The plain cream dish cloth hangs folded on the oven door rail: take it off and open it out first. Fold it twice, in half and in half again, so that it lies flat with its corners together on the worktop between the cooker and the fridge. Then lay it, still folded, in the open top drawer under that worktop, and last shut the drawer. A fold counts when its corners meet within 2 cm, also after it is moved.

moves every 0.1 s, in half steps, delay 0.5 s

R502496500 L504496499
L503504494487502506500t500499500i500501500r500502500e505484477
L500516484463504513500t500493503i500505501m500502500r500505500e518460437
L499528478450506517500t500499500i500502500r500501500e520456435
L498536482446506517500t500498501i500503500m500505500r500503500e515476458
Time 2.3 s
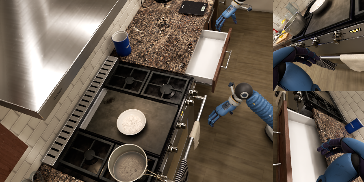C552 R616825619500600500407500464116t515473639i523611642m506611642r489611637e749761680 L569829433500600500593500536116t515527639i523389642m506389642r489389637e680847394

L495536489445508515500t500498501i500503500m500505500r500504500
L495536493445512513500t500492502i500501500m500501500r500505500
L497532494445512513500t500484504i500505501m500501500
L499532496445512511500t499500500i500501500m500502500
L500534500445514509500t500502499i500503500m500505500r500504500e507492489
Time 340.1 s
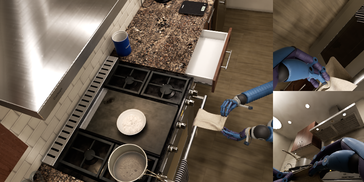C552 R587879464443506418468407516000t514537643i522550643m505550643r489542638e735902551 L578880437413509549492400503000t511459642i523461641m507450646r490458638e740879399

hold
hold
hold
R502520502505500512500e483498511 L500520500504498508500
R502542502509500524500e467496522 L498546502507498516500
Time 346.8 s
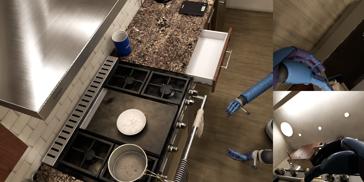C552 R599904480430496429509400496029t515519645i523564642m506564642r490565638e736902576 L586909414413500549500400500037t515485644i523433642m506432642r490432638e755881389

R482492501471498477500t500503500i500497499 L479466521498502492500e462480498
R482492501471498475500t500501500i500499500 L479466521498504494500t500503500i500500501m500501501
R482492501471500475500 L479466523498504494500r500501500
R482490501471500475500r500499500 L481468523498504494500t500499500r500501500
R482490501471498475500 L479466523498504494500t500497500i500501499m500501499r500501500
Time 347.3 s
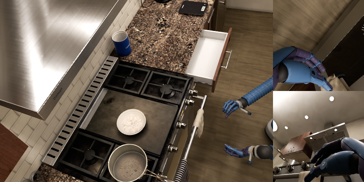C552 R594903480430494429487403521029t515519645i523564642m506564642r490564638e737902568 L581902420415506552495400502031t515480644i523435642m506434642r490434638e747878389

R484490501471498475500 L479466521498504494500t500498500i500502500m500502500r500502500
R484492501471500475500 L479466521498504492500t500497501i500502500m500502500
R482492501471500475500e501498478 L481468521498504492500t500493500i500504499m500503499
R482490503471498475500m500499500e492498496 L479466523498502494500t500500499i500501500m500501500r500501500
R482490503471498475500e492498498 L479466523498502494500t500498500i500501500m500501500r500501500
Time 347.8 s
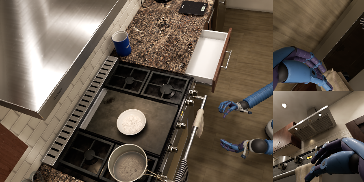C552 R589901481429490430466418546027t515521645i523562642m506563642r490564638e739903558 L575894426417512554488401504029t515481644i523436642m506436642r490436638e738873390

R482492501471498475500e492498494 L479466523496504494500t500503500i500500501r500501500
R484492499475498477500e492500494 L481470521498504494500
R492494500485500487500e485500513 L489478515
R498494502e476500537
Re466496550
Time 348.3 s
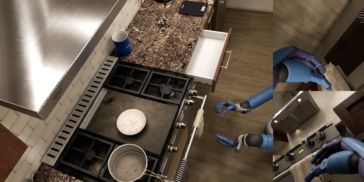C552 R584900481428488432450440563027t515521645i523562642m506563642r490563638e741903553 L570888431419518556483402506020t515475645i523440641m506439642r490438638e729868392

R502496500500500500500e463494554
Re459492556
Re455492556
Re451488557
Re449484557
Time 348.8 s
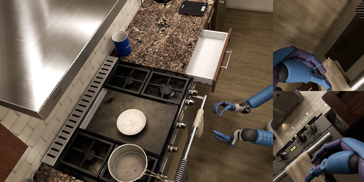C552 R580899481427486433441464572027t515521645i523562642m506562642r490563638e738903556 L565882436422522558479403508023t515477645i523440642m506440642r490439638e722863393

Re445480555
R498496500498500498500t500501500i500499500e450480545 L500494502498500498500r500501500
R492494502485498489500t500503500i500497499m500499500e475492513 L490482509498502496500t500496500i500503499m500501500
R486490501475498479500t500501500i500499500e501502484 L483472517498504496500t500499500i500502500r500502500
R484492499473498475500e514508469 L481470523498504494500t500497500i500502500r500501500
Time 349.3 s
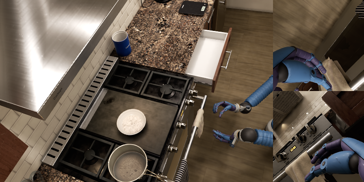C552 R580899481427486433441464572027t515521645i523562642m506562642r490563638e728901571 L565882436422522558479403508023t515477645i523440642m506440642r490439638e722863393

R482490499473498477500e510506467 L479472525498504494500t500492500i499504499m500502499r500502500
R478488501477498483500i500501500m500501500e489500483 L475478525498502494500t500501500i501500500m501500500
R470488502483500487500e468492496 L473484525t500497500i500502500m500501500r500504500
R462490502490502495500e460488494 L471492529500500498500t500500499i500500501r500502500
R458488504496504500500e461488484 L470498532t500497499i500504500m500504500r500504500
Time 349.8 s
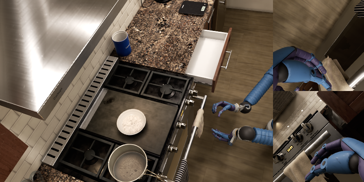C552 R578898481426485434438477575023t515522645i523560642m506561642r490563638e720898579 L563879438423525559477403510019t515475645i523442642m506441642r490440638e719861394

R458486504498504502500e461490480 L470500534t500497499i500504500m500504500r500504500
R458488504498504502500 L470504534t500496500i500505500m500504501r500505500
R456488504498504504500 L468504534t500495499i500505500m500504500r500505500
R460488504498504504500 L471502529t500495499i500505500m500505500r500505500
R478490501 L485502519t500495499i500505500m500505500r500505500
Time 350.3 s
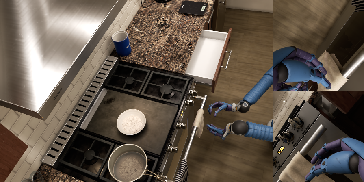C552 R570896482424484437436500577025t515522645i523562642m506562642r490563638e717897575 L556875445425529560473404512014t515472644i523444642m506442642r490444638e709854400

Lm500505500
Li500502499m500501500
L504494498t500495499i499504498m500501499
hold
R500498500 Lt500495500
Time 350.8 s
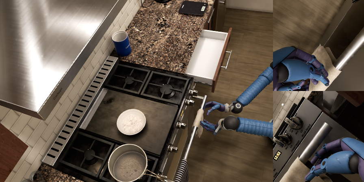C552 R558894483423480440439500579025t515522645i523562642m506562642r490563638e707894571 L547877454425529560473404512000t515464643i523451642m506449642r490451638e701850409

L502496498
hold
hold
R502494498 L502496498
R497496490 L500500500
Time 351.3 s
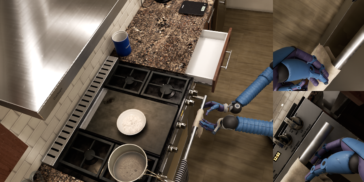C552 R558894483422480440439500579025t515522645i523562642m506562642r490563638e707894570 L546877455425529560473404512000t515461643i524452643m506452642r490454638e701849410

R493496482 L496502502
R493496478 L494502502
R493496478 L494502502
R493496478 L494502502
R493496480 L496502502
R495498488 Lt501493499i499505498m500502499r500504500
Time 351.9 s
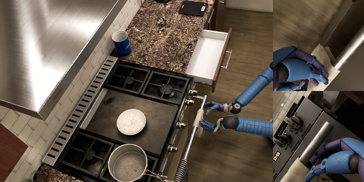C552 R557894482422480440439500579025t515522645i523562642m506562642r490563638e706894569 L546878455425529560473404512000t515462643i523453643m506452642r490454638e701849410

L502498500t501486498i498508497m500503499
Lt502482497i497509496m500505498
hold
hold
Li498509496
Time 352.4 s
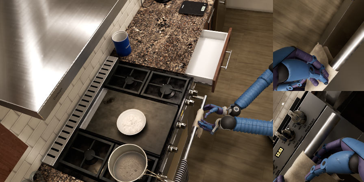C552 R554894477422480440439500579025t515522645i523562642m506562642r490563638e703893564 L544880456425529560473404512000t515462643i523453642m506452642r490454638e699848412

hold
hold
hold
hold
hold
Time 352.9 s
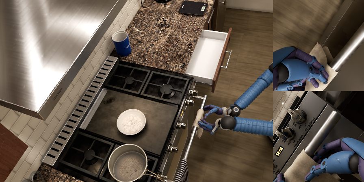C552 R554894476422480440439500579025t515522645i523562642m506562642r490563638e703893564 L544880456425529560473404512000t514460643i522454642m506452642r490458638e699848412

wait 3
Rt500501500i500497500m500498500r500497500
Rt500502500i500498500m500499500
Rt500499500i500499500r500499500
Rt500499500i500499500r500499500
Rt500505500i499497499m500498500r500497500
R504496502t500501500i500498500r500498500
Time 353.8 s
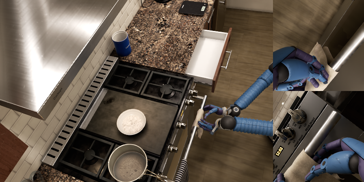C552 R554894476422480440439500579025t515522645i523562642m506562642r490563638e703893564 L544880456425529560473405512000t514460643i523454642m506452642r490458638e699848412

Rt500504499i500498500m500496500r500498500
Rt500504500i500497500m500499500 Li498509496
Rt500499500i500500501
Rt500499500i500500501m500499500
Rt500502500i500498500m500497500r500497500
Rt500502500i500498499m500499500 Lt502483497
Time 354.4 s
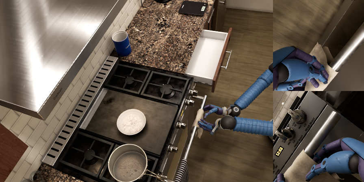C552 R554894477422480440439500579019t515525645i523558642m506559642r490558638e703893564 L544880456425529560473405512000t514460643i523454642m506452642r490458638e699848412

R502494500t500507500i500495498m500499499
Rt500501500i500499500m500498500 Li497509496
R502496500t500502500i500499500m500499500r500497500
Rt500498500i500501501m500501501r500498500
Rt500502499i500498500m500498500r500498500 Li498510496
R502496500t500501500i500499500m500499500r500497500
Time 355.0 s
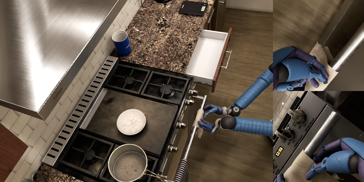C552 R554894477422480440439500579013t515528644i523554642m506556642r490555638e703893564 L544880456425529560473405512000t514459643i523454642m506452642r490458638e699848412

R502496502t500499500r500499500
Rt500501500i500499500m500498500r500501500 Lm500506498
Rt500505499i500498499m500499499r500498500
Rt500499500i500500501m500500501r500499500
Rt500501500i500497501m500497501r500496500 Lm499506497
Rt500504499i500496500m500496500r500495500
Rt500505499i500494499m500494499r500495500
